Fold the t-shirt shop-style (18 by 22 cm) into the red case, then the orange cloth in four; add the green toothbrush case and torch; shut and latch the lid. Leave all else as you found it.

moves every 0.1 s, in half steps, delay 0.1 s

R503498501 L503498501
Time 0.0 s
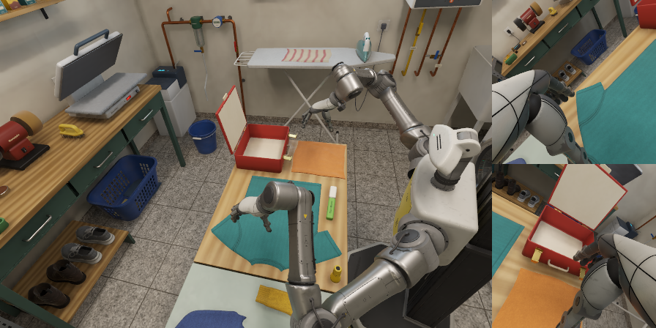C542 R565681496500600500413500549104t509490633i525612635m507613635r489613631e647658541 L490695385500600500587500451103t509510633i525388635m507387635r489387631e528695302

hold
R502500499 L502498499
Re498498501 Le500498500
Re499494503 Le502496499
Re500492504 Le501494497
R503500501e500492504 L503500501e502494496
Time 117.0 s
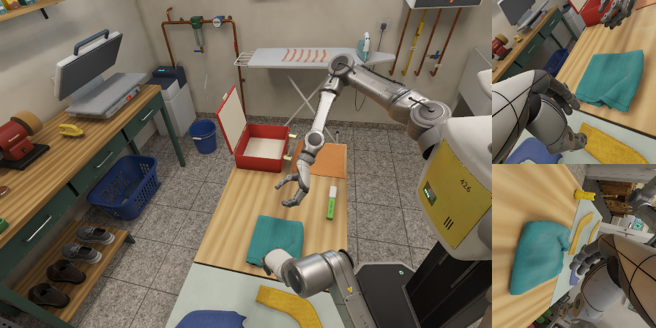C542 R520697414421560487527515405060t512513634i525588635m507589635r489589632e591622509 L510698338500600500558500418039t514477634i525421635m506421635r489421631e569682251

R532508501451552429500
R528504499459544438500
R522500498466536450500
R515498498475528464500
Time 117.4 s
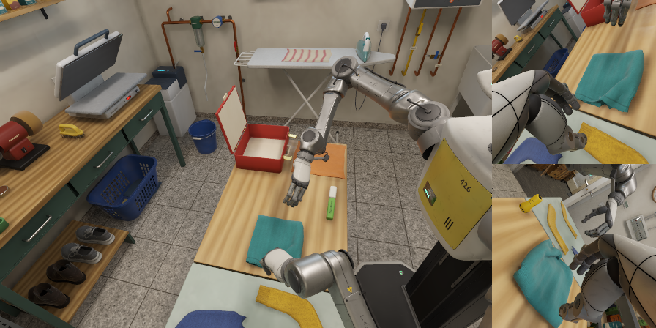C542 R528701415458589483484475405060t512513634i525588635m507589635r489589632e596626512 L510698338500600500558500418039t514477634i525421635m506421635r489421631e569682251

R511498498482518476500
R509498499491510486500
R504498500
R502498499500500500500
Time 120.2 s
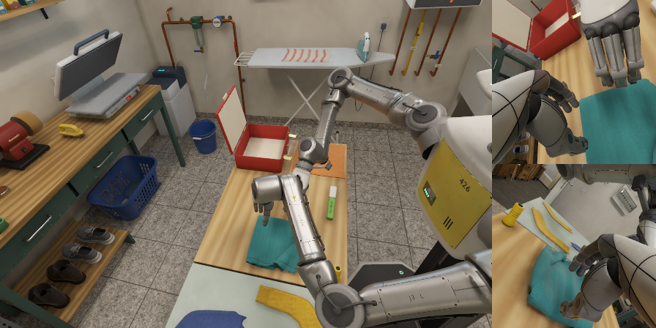C542 R529709408474593475464467413052t513517634i525584635m507585635r489586632e593637511 L500702397491598481508481402051t513483634i525416635m507416635r489415631e541668305

R501518490 L508530554496512505500
R502518489 L509532549496512505500
R502520489 L507532538496512505500
R502524492 L507536526495510503500
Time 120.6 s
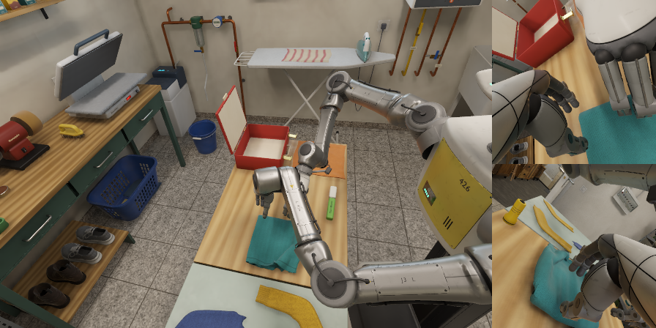C542 R529713407474593475464467413052t513517634i525584635m507585635r489586632e591641510 L501709409487597477500477403051t513483634i525416635m507416635r489415631e542668318

R501528494 L505542516498506501500
R500536496 L505548508
R501542494 L505554504501502502500
R501546494 L503556501
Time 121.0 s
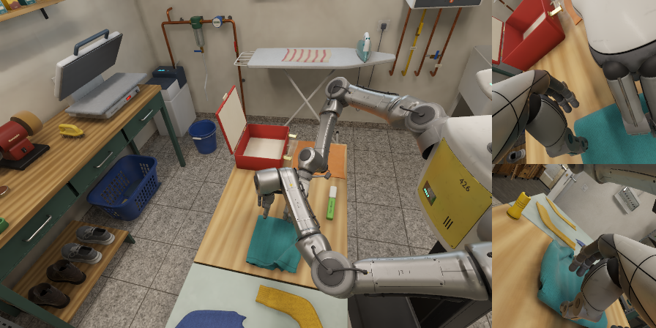C542 R529720406474594475464467413052t513517634i525584635m507585635r489586632e591648509 L502718414485596476495475403051t513483634i525416635m507416635r489415631e544670323

R500540493 L501548494
R500530493 L502532492
R502514492 L502514492
hold
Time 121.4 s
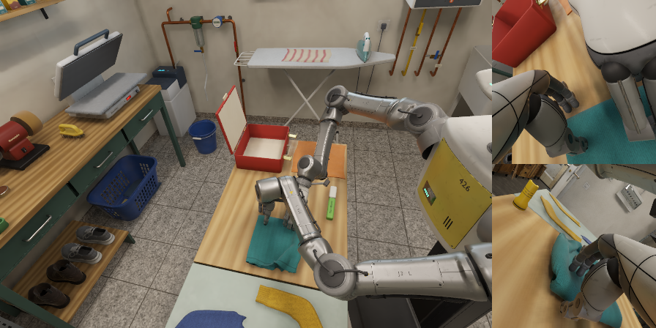C542 R528729405474593475464467413052t513517634i525584635m507585635r489586632e591656507 L501729413484596476495475403051t513483634i525416635m507416635r489415631e546675324

hold
R502500499t500500501 L502498499
Rt500501501i500499500m500498500r500498500 Lt501496500i500501500m500502500r500502500
R501500497t501504500i500495500m500495500r500495500 L501498497t501493500i500505500m500505500r500505500
R500502496t501505500r500495500 Lm500505500r500505500
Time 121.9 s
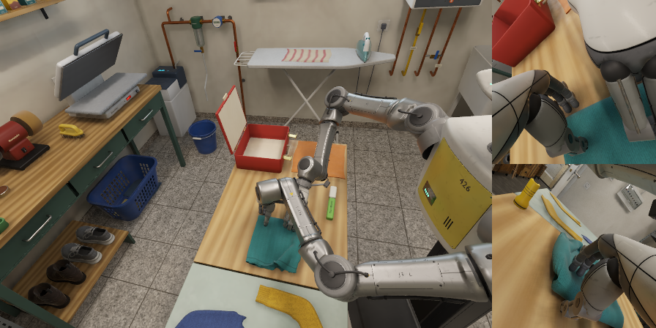C542 R528729404474594476464467412051t513518634i525584635m507585635r489585632e591656507 L501729413484596476495475403050t513483634i525416635m507416635r489415631e546675324

Ri500495500m500495500r500494500 L500500496t501495500i500505500m500505500r500505500
R500500496t501503500i500496500m500495500r500494500 L501500494t501496500i500505500m500505500r500505500
R501500494t501503500i500496500m500495500r500494500 L501500494t501496500i500505500m500505500r500505500
R500500493t501503500i500496500m500495500r500494500 Lt501496500i500505500m500505500r500505500
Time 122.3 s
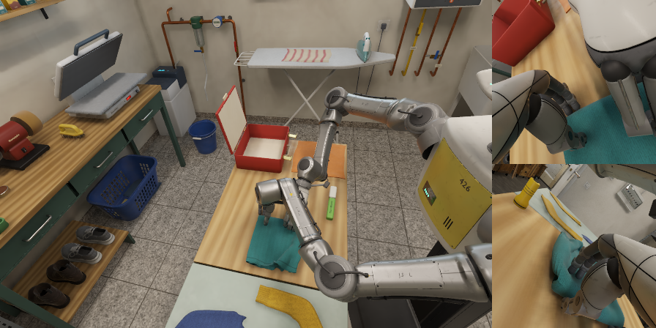C542 R528729404474594476464467412039t514523634i525578635m506578635r489578632e590657507 L501730413484596476495475403036t514475634i525422635m506423635r489422631e546675323

Rt500503500i500496500m500495500r500494500 L501500494t501496500i500505500m500505500r500505500
R500500496t500503500i500496500m500495500r500494500 Lt501496500i500505500m500505500r500505500
R501500494t501503500i500496500m500495500r500494500 L501500494t501496500i500505500m500505500r500505500
R501500494t501504500i500496500m500495500r500494500 Lt501496500i500505500m500505500r500506500
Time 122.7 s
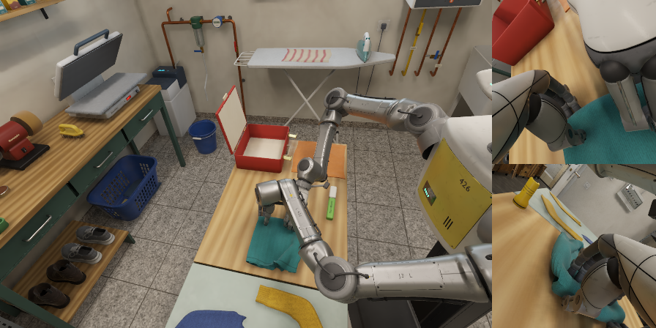C542 R528730403474594476464467413030t515526634i525573635m506572635r489570632e590657506 L501730412484596476495475403025t515471634i525429635m506429635r489429632e546676323

R501500494i500496500m500495500r500494500 L500500496t501495500i500505500m500505500r500506500
R500500496t501504500i500495500m500495500r500494500 Lt501495500i500505500m500506500r500506500
R500500496t501504500i500495500m500495500r500494499 L501500494t501495500i500505500m500506500r500506500
R500500496t501504500i500495500m500495500r500494499 L501500494t501494500i500506500m500506500r500506500
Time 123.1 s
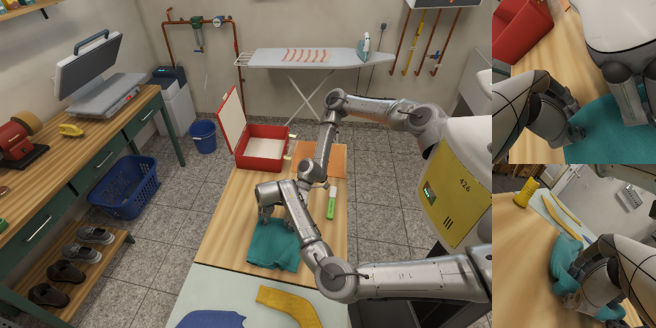C542 R528730402474593476464467413021t515530634i525568635m506566636r489563632e590658506 L501730412484596476495475403016t516467635i525435636m506435636r489436632e546676323

R501500494t501504501i500495500m500494500r500494500 L501500494t501493500i500506500m500506500r500506500
R501500494t501504501i500494500m500494500 L501500494t501492499i500507499m500507499r500506500
R501502494t501506500i500494500m500493499r500495500 L501500494t501496499i500508499m500507499r500506499
Rt501509500i500493500m500493499r500496500 L500502496i500508499m500508499r500506499
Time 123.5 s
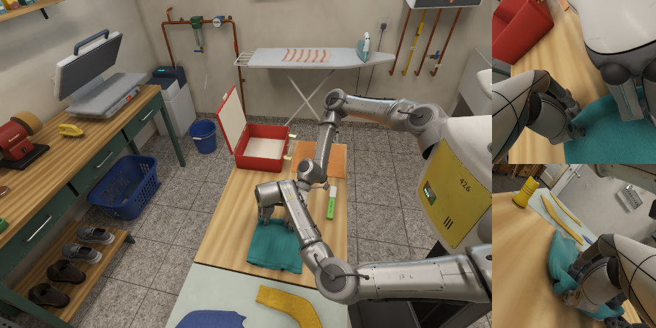C542 R528730402474593476464467413014t515532635i525563636m507561636r489556632e589658505 L501730411484596476495475403009t516465636i525439636m507441637r489443632e546676322

R500504496t502510499i500492499m500493499e495502496 L500502496t501492498i499503498m500503498
Rt501504499i499491499m500493499e496500498 Lt502484496i498506497m499504497
Rt502510498i499494498m500496498 Lt503477494i497508496m499505497
Rt502518496i498491497m499494497 Lt503474492i497512496m499507497
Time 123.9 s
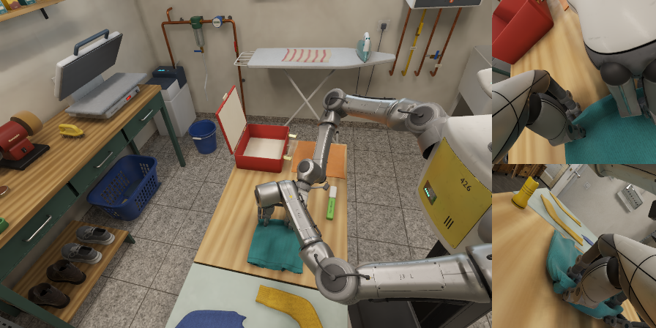C542 R527730401474593476464467412007t516534636i526558637m507556637r489552632e588658505 L501731411484596476495475403007t516466636i525442636m507443636r489448631e546676322

R502504499t503525493i497490496m499493496 Lt503475492
Rt503527492i497489496m499491496 Lt503477492
Rt503527491 Lt503477492
Rt503527491 Lt503476492
Rt503527491 Lt503476492
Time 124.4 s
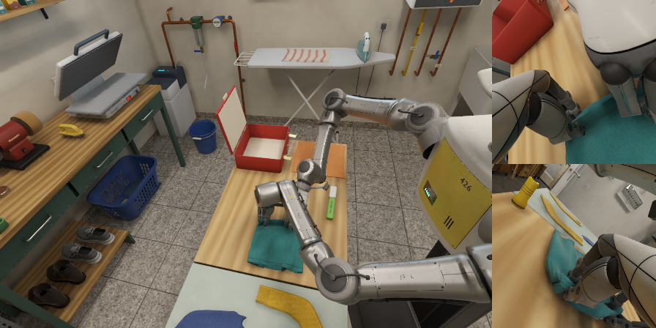C542 R527730401474593476464467412004t516535636i525554636m507556637r489552632e588658505 L501730411484596476495475403004t516464635i525442636m506443636r489447632e546676322

Rt503527491 Lt503476492
R502502499t503526491 L501498497t503476492
R501496497t503526491 L501494497t503476492
R500490496t503526491 L501486494t503477492
R501480494502500499500t503526491 L501476494503500501500t503477492
R501470494t503521494i498492497m499492496 L501468494t503477492
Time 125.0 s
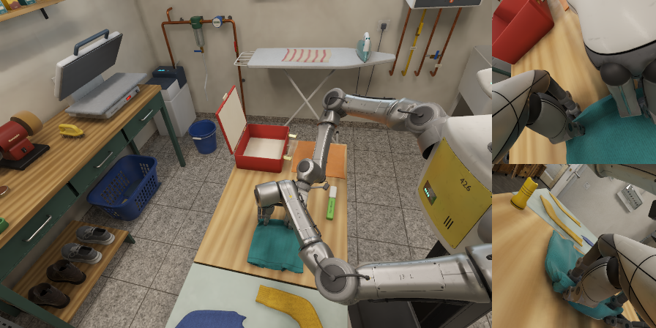C542 R527729401474593475464467413004t516535636i525555636m507556637r489552632e588657505 L500729410484596476495475403004t516463635i525442636m506443636r489448632e546675321

R500464493502500499500t502516496i499494498m499493497 L501464494503500501500t503477492
R500464493t502516496 L501464494t503477492
R500464493503500501500t502517496 L500466493502500499500t503477492
R501466494504500500500t502517496 L500466493503500498500t503477492
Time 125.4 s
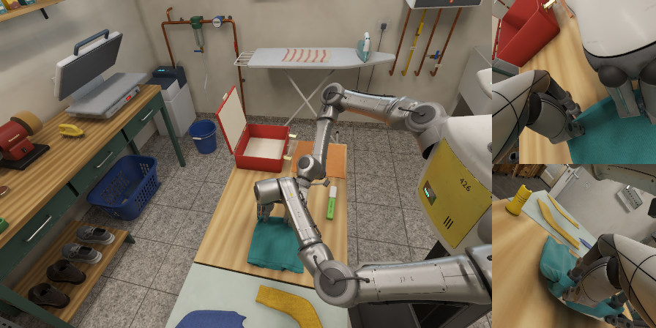C542 R527722400475594476464468412005t516535636i526555636m507556637r489552632e585650505 L500723409484596478495477403004t516463635i525443636m506443636r489448632e545673319

R501472494 L501472494t503477492
R502480496t502517495 L501480494t503477492
R502490496t502518495 L502488496t503477492
Rt502518495 Lt503477492
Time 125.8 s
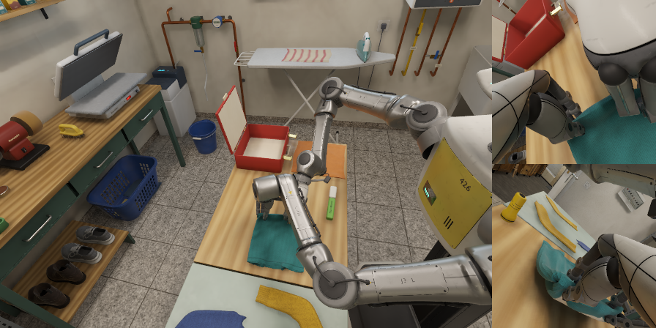C542 R527717400475594478464470412005t516535636i526555636m506556638r489552632e583644505 L500717409485597479495478403004t516463635i525443636m506443636r489448632e543671318

Rt502517495 L502498499t503477492
Rt502517495i498493497 Lt503477492
Rt502517495 Lt503477492
Rt502517495 Lt503477492
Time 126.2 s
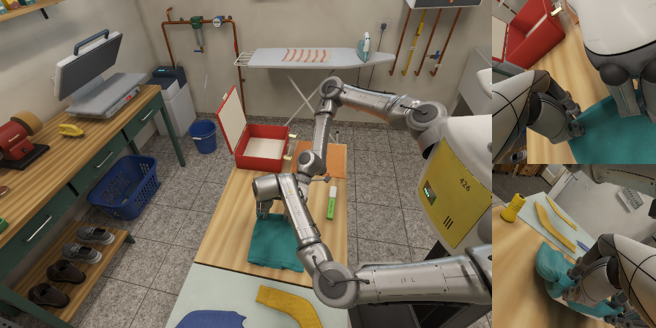C542 R527717399475594478464470412005t516535636i526556636m506556638r489552632e583643505 L500717409485597479495478403004t516463635i525443636m506443636r489448632e543671318

Rt502517496m500492497 L502496496t503477492
R502498496t502517496 Lt503477492
Rt502517495 Lt503477492
Rt502517495 Lt503477492
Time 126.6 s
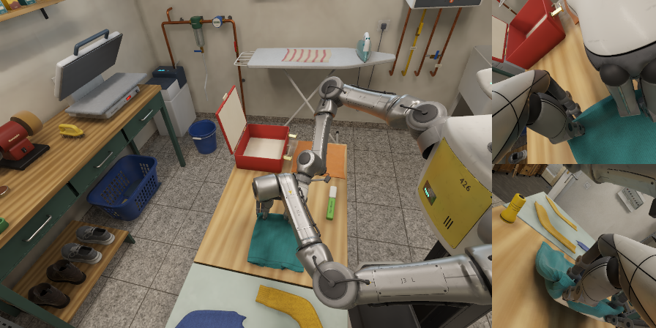C542 R527717399475594478464470412005t516535636i526556636m507556638r489552632e583643505 L500717408485597479495478403004t516463635i525443636m506443636r489448632e543671317

Rt502517495 Lt503477492
Rt502517496 Lt503477492
Rt502517496 Lt503477492
Rt502517495 Lt503477492
Rt502517495 Lt503477492
Rt502517495 Lt503477492
Rt502517496 Lt503477492
Rt502517496 Lt503477492
Lt503477492
R502492496t502517495 L502492496501500502500t503477492
R500480493502500499500t502517495 L500480493503500501500t503477492
R500466488t502517495 L499466487t503477492
R497452481503500498500t502517495 L497450481504500500500t503477492
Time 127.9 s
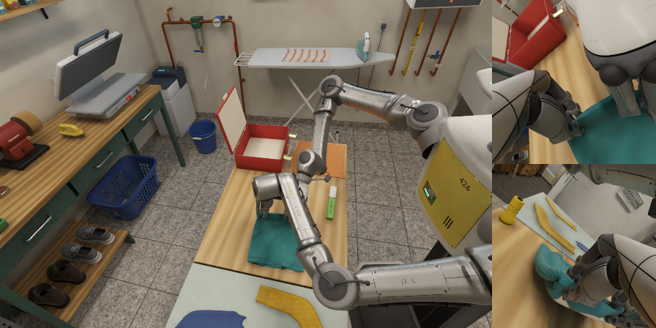C542 R526714398476595479464471412005t516535636i526556636m508556638r489552632e582642504 L500714408485597480495479402004t516463635i525443636m506443636r489448632e543671316

R496444479505502497500t502517495e468430483 L498442478t503477492
R494440475506502498500t502518495i498491497m499492496 L497440476504500500500t503477492
R496440474504500500500t502518495 L496442474504502500500t503477492
R495440473503500498500t502517495i497492497 L493442474504502500500t503477492
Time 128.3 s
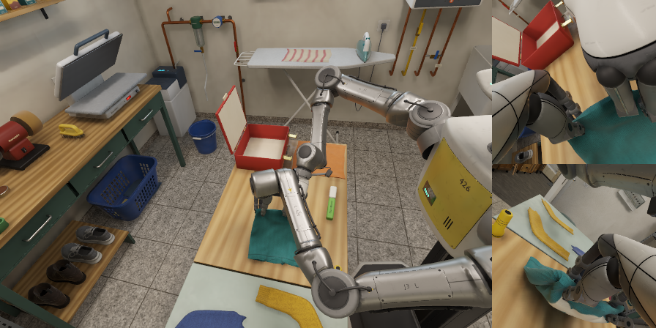C542 R525703394477595482462474411005t516535636i526556636m508556638r489552632e577629501 L499703403485597483494482402004t516463635i525442636m506443637r489448632e541667312

R494442471505500497500t502517495 L494444471504500500500t503477492
R491444468t502517495 L491444468t503477492
R491446463504500500500t502518495i498492497 L491446463503500498500t503477492
R490446461504500500500t502518495 L490446461503500498500t503477492
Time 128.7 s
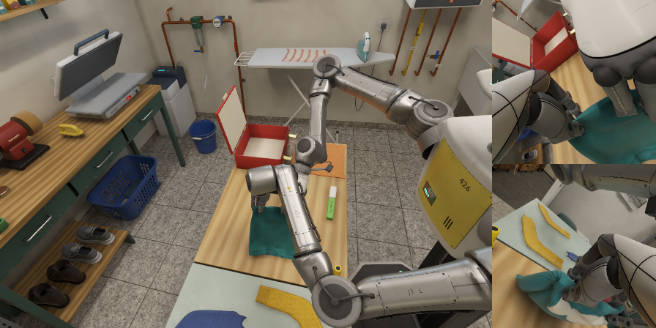C542 R523691388478596484462476410005t516535636i525556636m508556638r489552632e572616495 L497691397484598486494485401004t516463635i525442636m506443637r489448632e539662306

R491446463503500498500t502517495 L491446463504500500500t503477492
R491446468503502498500t502517495 L490446466t503477492
R492444472504502500500t502517495 L492444472503502501500t503477492
R493442478504500500500t502518495e496426460 L493444478t503477492
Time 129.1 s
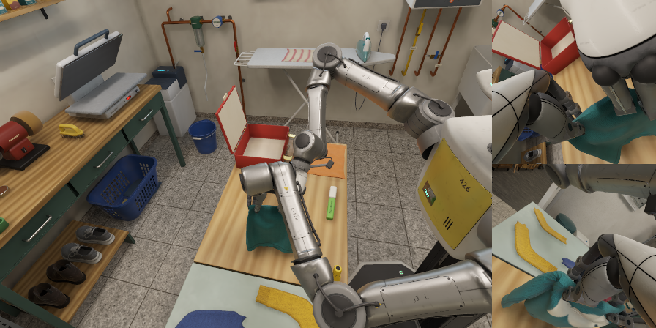C542 R521680381479597487461479410005t516535636i525555636m508556638r489552632e568603488 L494680390485598489493488401004t516463635i525442636m506443637r489448632e538657300

R494440483504500500500t502518495e504422462 L494440483502500499500t503477492
R495438484t502518495e511426465 L496438486t503477492
R496438486503500498500t502518495 L497438488t503477492
R497436488t502518495 L496436490t503477492m500508496
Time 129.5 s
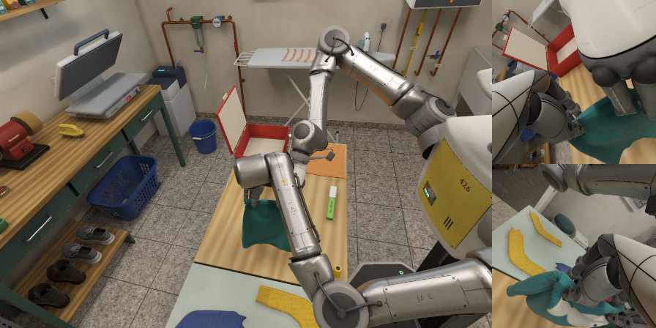C542 R519670378480597489461481410005t516535636i525555636m508556638r489552632e569588481 L493670387485598490493489401004t516463635i525442636m506443637r489448632e536650299

R499440491t502518495 L497442492t503477492
R501452494503502501500t502518495 L500454493t503477492
R501470497t502518495 L502470496t503477492
R501486497t502518495 L502484499t503477492
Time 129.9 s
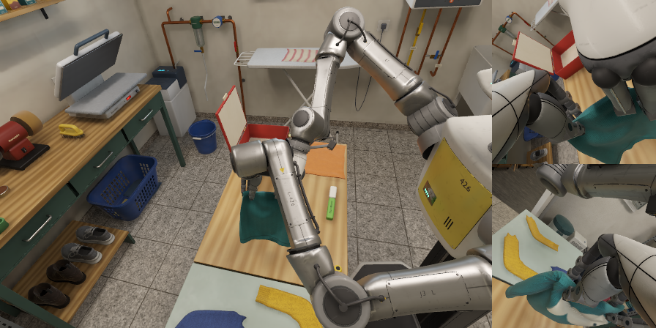C542 R519658377481598490461483410005t516535636i525555636m508556638r489552632e574573474 L492658386485598490493489401004t516463635i525442636m507443637r489448632e535643299

Rt502518495 Lt503477492
R502498499t502518495 Lt503477492
Rt502518495 Lt503477492
Rt502518495 Lt503477492
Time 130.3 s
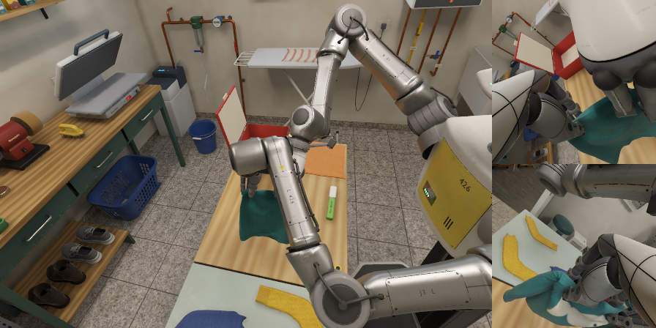C542 R518656377481598491460483410005t516535636i525555636m508556638r489552632e575571473 L492656386485598490493489401004t516463635i525442636m507443637r489448632e535642300

Rt502518495 Lt503477492
Rt502518495 Lt503477492
Rt502518495 Lt503477492
Rt502518495 Lt503477492
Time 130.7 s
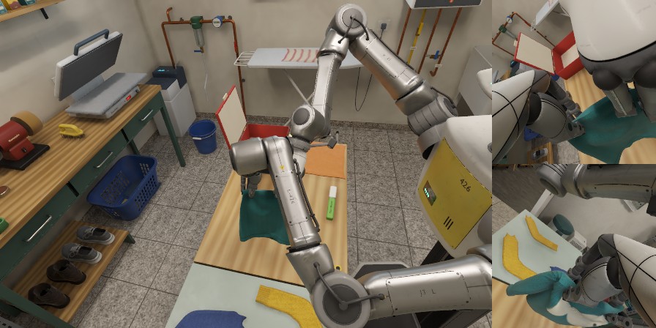C542 R518656377480598491460483410005t516535636i525555636m508556638r489552632e576571473 L492656386485598490493489401004t516463635i525442636m507443637r489448632e535642300

Rt502518495 Lt503477492
Rt502518495 Lt503477492
Rt502518495 Lt503477492
Rt502518495 Lt503477492 B500497499
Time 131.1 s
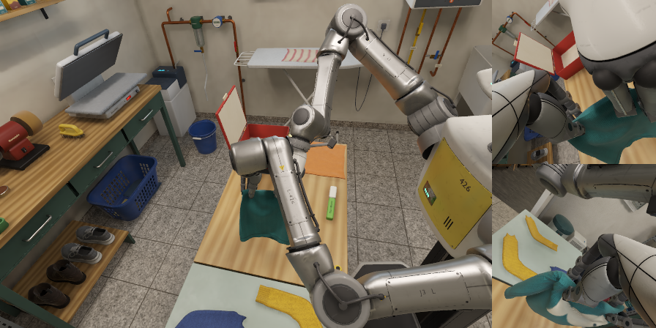C542 R518656377480598491460483410005t516535636i525555636m508556638r489552632e575571473 L492656386485598490493489401004t516463635i525442636m507443637r489448632e535642300

Rt502518495 Lt503477492 B499490496
Rt502518495 Lt503477492 B499482493
Rt502518495 Lt503477492 B499473489
Rt502518495 Lt503477492 B498465486
